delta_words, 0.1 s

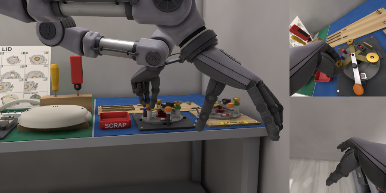R 152 140 492, 0 100 0, 95 0 -30, 96, tips 15 -12 123, 26 105 124, 5 106 125, -16 106 122, -40 102 103. L 13 190 971, 1 100 0, 51 0 -86, 18, tips 16 -29 124, 22 -64 126, 5 -62 125, -12 -43 56, -28 -40 51. Base. Camera 253, 0 17 99, 100 1 0

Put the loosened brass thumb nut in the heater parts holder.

R left 1 tipaway 0 L left 1 up 2 ccw 2 tipleft 1 close 15t501486497i499507498m500506498r500501501l500500500 B500500500
